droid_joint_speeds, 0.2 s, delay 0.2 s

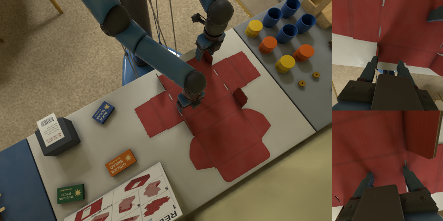R joints -21 16 69 0 -85 24, 496 -55 15, 1 0 -100, -5 -100 0, 80. L joints -18 -8 111 3 -102 17, 365 106 89, 0 -6 -100, -4 -100 6, 56. Torso joints 777. Base. Camera 663 -248 804, -24 12 -96, 53 85 -3

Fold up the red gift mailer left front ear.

[0.01, -0.04, 0.07, 0.01, -0.02, -0.01, 0.15, -0.22, 0.05, -0.45, -0.02, 0.42, 0.19, 0.40, 0.001, 0.000, 0.000, 0.00]
